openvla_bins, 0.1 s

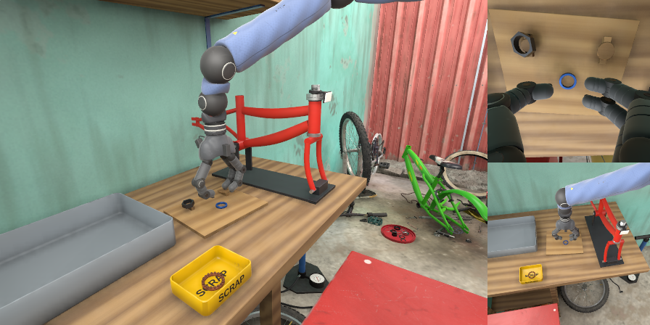R -68 89 811, 5 95 31, 71 -25 66, 44, tips 0 -34 159, 15 32 160, -15 33 160. Base. Camera 1169, -4 -95 -32

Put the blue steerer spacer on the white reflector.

128 133 129 128 128 128 75 128 128 128 128 128 128 128 128 128 128 128 128
